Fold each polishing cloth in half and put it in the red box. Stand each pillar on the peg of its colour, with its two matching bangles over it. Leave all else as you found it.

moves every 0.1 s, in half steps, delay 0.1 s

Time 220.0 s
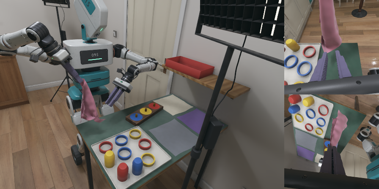C529 R430588432545586523429518568002e337555449 L458637458449567446427500568024e527601560

hold
hold
hold
hold
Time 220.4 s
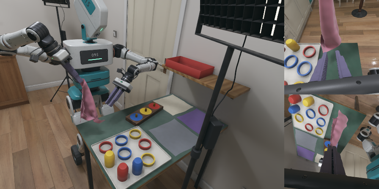C529 R430588432545586523429518568002e337555449 L458637458449567446427500568024e527601560

hold
hold
hold
hold
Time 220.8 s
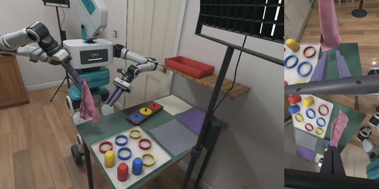C529 R430588432545586523429518568002e337555449 L458637458449567446427500568024e527601560

hold
hold
hold
hold
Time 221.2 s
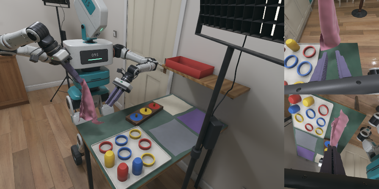C529 R430588432545586523429518568002e337555449 L458637458449567446427500568024e527601560

hold
R500500500496494500500
R500500500492486497500
R500500500488480497500
R500500500486476497500
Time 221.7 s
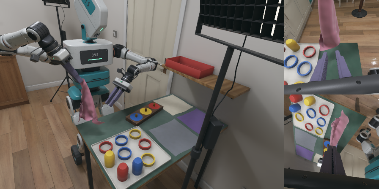C529 R430588432544587523425522562002e338556449 L458637458449567446427500568024e527601560

R502498500484474497500
R500500500484474495500
R500500500484474495500
R500500500484474497500
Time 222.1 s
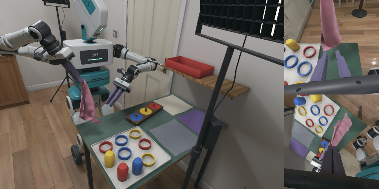C529 R430588432543588521416530546002e338556449 L458637458449567446427500568024e527601560

R500500500484474497500e502494502
R500500500486476497500
R500500500486476495500
R500500500484474495500
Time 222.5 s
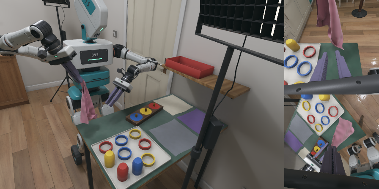C529 R430588432541589519410537523002e339555449 L458637458449567446427500568024e527601560

R500500500484474497500
R500500500484474497500
R502500500484474495500
R500500500484474495500
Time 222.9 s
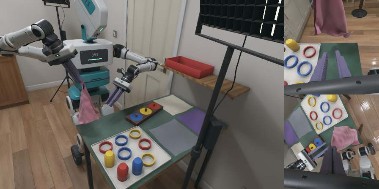C529 R430588432541590517409541503002e339556448 L458637458449567446427500568024e527601560

R500500500484474497500
R500498500484474497500
R502498500486474497500
R500500500486474497500
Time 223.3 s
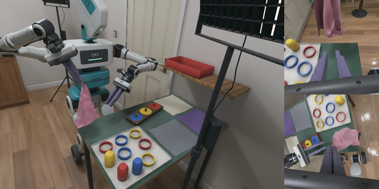C529 R430588432540590514413543477002e339556448 L458637458449567446427500568024e527601560

R500500500486474497500
R500500500488472497500
R500500500488472499500
R500500500488472499500
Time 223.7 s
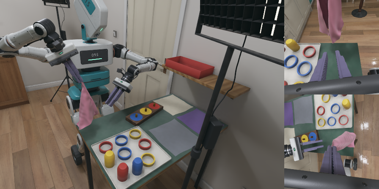C529 R430588432540591513419542458002e339557448 L458637458449567446427500568024e527601560

R500500500488472497500
R500500500486472497500
R500500500486474499500e502494502
R500500500488474499500 Le502490500
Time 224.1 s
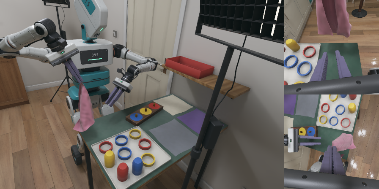C529 R430588432538591513431538438002e340557447 L458637458449567446427500568024e527601560

R500500500488472497500
R500500500488472497500
R500500500488472499500
R500500500488472499500
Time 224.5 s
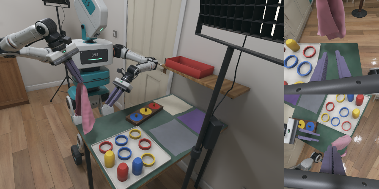C529 R430588432537592512449531420002e341557447 L458637458449567446427500568024e527600560

R500500500486474497500
R500500500486474497500
R500500500488472499500
R500500500488472499500
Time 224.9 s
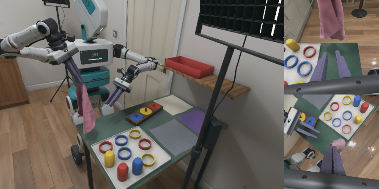C529 R430588432536593510464524410002e341558447 L458637458449567446427500568024e527600560

R500500500488472497500
R500500500488472497500
R500500500488472499500
R500500500488472499500
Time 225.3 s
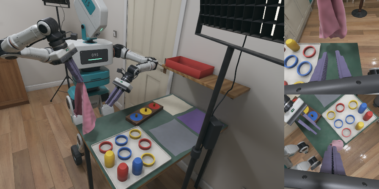C529 R430588432536593510485516402002e342558446 L458637458449567446427500568024e527600560

R500500500490472499500
R500500500490472497500
R500500500488472497500
R500500500488472499500e500496502
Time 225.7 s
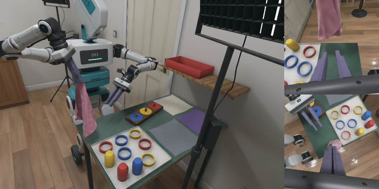C529 R430588432535593509509507401002e343559446 L458637458449567446427500568024e527600560

R500500500490472499500
R500500500490472499500
R500500500488472499500
R500500500488472497500
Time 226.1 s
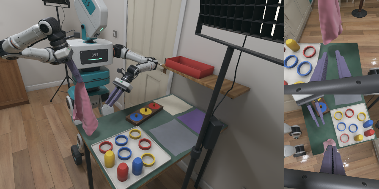C529 R430588432534594509528499404002e343559446 L458637458449567446427500568024e527600560

R500500502490472497500
R500500500490472499500
R500500500490472499500
R500500500488472497500
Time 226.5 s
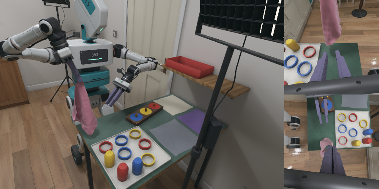C529 R430588432533594509548491413002e344559446 L458637458449567446427500568024e527600560

R500500500488472497500
R500500500490472499500
R500500500492478499500
R500500500494486499500
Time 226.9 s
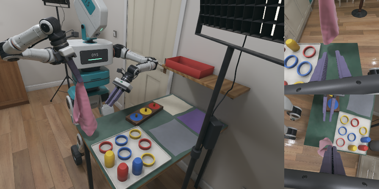C529 R430588432533594508565483426002e344560445 L458637458449567446427500568024e527600560

R500500500496492500500
hold
hold
hold
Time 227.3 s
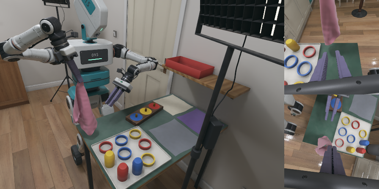C529 R430588432533594507570481431002e345560445 L458637458449567446427500568024e527600560

hold
hold
hold
hold
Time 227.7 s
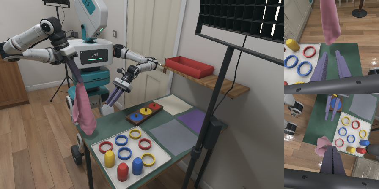C529 R430588432533594507570481431002e345560445 L458637458449567446427500568024e527600560

hold
hold
hold
hold
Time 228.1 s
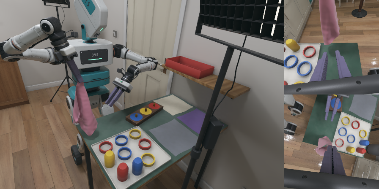C529 R430588432533594507570481431002e345560445 L458637458449567446427500568024e527600560

hold
hold
hold
hold
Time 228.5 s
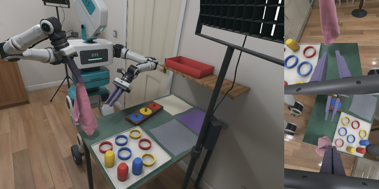C529 R430588432533594507570481431002e345560445 L458637458449567446427500568024e527600560

hold
hold
hold
hold
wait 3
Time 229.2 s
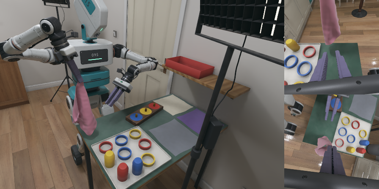C529 R430588432533594507570481431002e345560445 L458637458449567446427500568024e527600560

hold
hold
hold
R500500500500506500500
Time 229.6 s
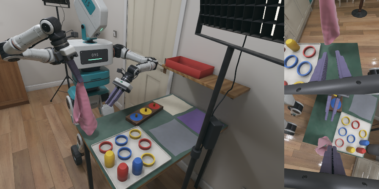C529 R430588432533594507570481431002e345560445 L458637458449567446427500568024e527600560

R500500498502514500500
R500500498502520500500
R500500498500524502500
R500500498500528502500e489488507
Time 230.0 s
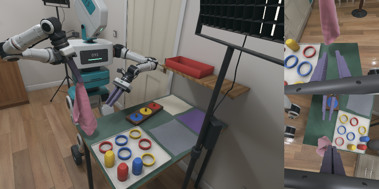C529 R430588432533594503559482422002e344560445 L458637458449567446427500568024e527600560

R500502498502528500500
R500500498502528500500
R500502498502528502500
R500500498500528502500
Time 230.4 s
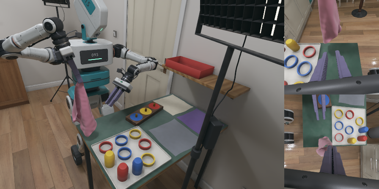C529 R430589431532595498541484410002e343558446 L458637458449567446427500568024e527600560

R500500498500528500500
R500500498502528500500
R498502498502528502500
R498502498502528502500
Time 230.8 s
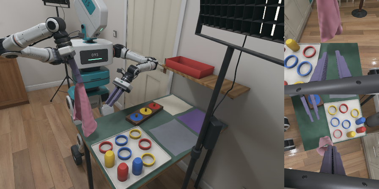C529 R430589431531595492524485404002e343557447 L458637458449567446427500568024e527600560

R500500498500528502500
R500500498500528502500
R500502498502528502500
R500502498502528500500
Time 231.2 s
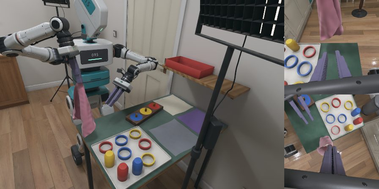C529 R430589430526596486501486401002e344555447 L458637458449567446427500568024e527600560

R500502498500528500500
R500500498500528500500
R500500498500528500500
R498502498502528500500
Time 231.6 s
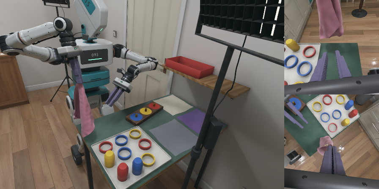C529 R430589430523596482482486403002e345553448 L458637458449567446427500568024e527600560

R498502498502528500500e508486505
R500502496500528500500
R500500498500528500500
R500502498500528500500
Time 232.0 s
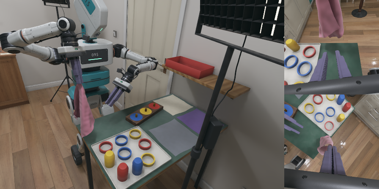C529 R430590429519596478462486409002e347551449 L458637458449567446427500568024e527599560

R500502496500528500500
R500502498500528500500
R500500498502528500500
R500500498502528500500
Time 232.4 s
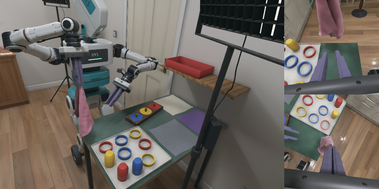C529 R430590429513596475441487421002e350549449 L458637458449567446427500568024e527599560

R500502498500528500500
R500502498500528500500
R500500498500528500500
R500502498500528500500
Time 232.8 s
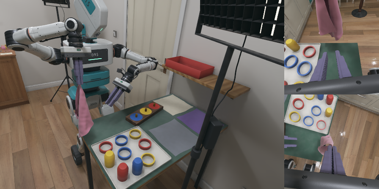C529 R430590428508596473427487433002e353548450 L458637458449567446427500568024e527599560

R498502496500528500500
R498502498500528500500e515488507
R500500498500526500500
R500500498502528500500
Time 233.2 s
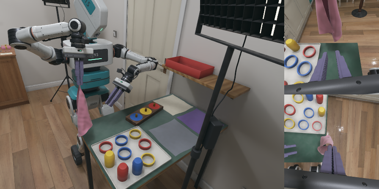C529 R430591428502596472414487450002e356546451 L458637458449567446427500568024e527600560

R500502498502528500500
R500502496500528500500
R500502498500528500500
R500500498500528500500
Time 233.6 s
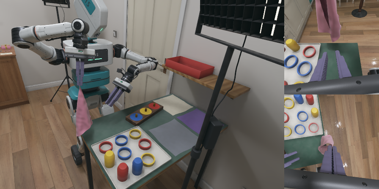C529 R430591427496596473406488469002e360544451 L458637458449567446427500568024e527600560

R500502498500528500500
R500502498500528500500e517484512
R500502498500528500500e515476515
R500500498500528500500
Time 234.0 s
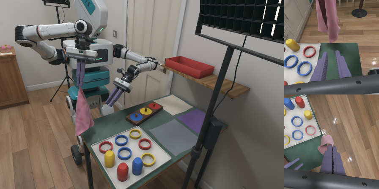C529 R430591427490596475401488493002e364541454 L458637458449567446427500568024e527599560

R500500496500528500500
R500502496500528500500
R500502498500528500500
R500502500500526500500
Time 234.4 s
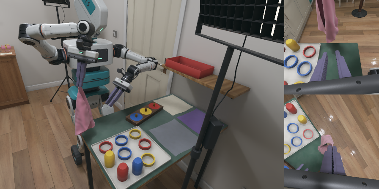C529 R430592426486596478401488511002e367541454 L458637458449567446427500568024e527599560

R500502498502526500500e517490512
R500502498502522500500
R502498500500514500500e509488511
R500500500498508500500
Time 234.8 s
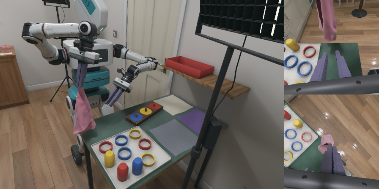C529 R430592426482597482405487529002e371539456 L458637458449567446427500568024e527599560

hold
R500500500500500500500
hold
R500500500
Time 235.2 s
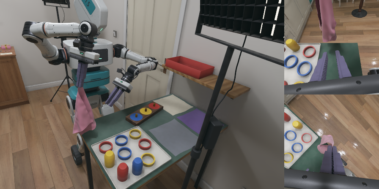C529 R430592426482597481406488530002e371538457 L458637458449567446427500568024e527599560

hold
hold
hold
hold
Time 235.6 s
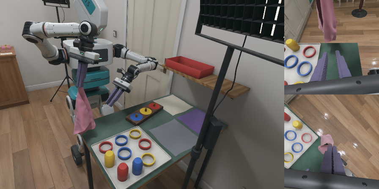C529 R430592426481597481406488530002e371538457 L458637458449567446427500568024e527599560

hold
hold
hold
hold
hold
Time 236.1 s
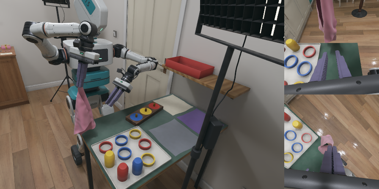C529 R430592426481597481406488530002e371538457 L458637458449567446427500568024e527599560

hold
hold
hold
hold
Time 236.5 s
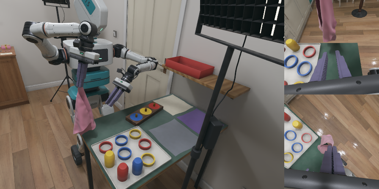C529 R430592426481597481406488530002e371538457 L458637458449567446427500568024e527599560

hold
hold
hold
hold
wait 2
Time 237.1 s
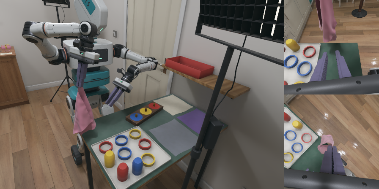C529 R430592426481597481406488530002e371538457 L458637458449567446427500568024e527599560

hold
hold
hold
hold
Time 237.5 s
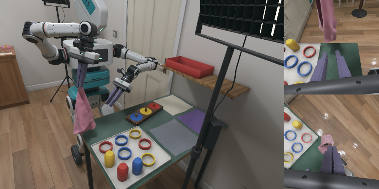C529 R430592426481597481406488530002e371538457 L458637458449567446427500568024e527599560

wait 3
R500500500500500496500
R500500500499500492500
R498498500497498488500
R500498500495498486500
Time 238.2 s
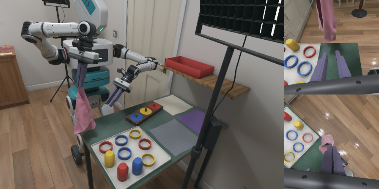C529 R430592426484597481405490530002e369538456 L458637458449567446427500568024e527599560

R500498500496500484500
R500498500496498484500
R500498498496498484500
R500498500496498484500
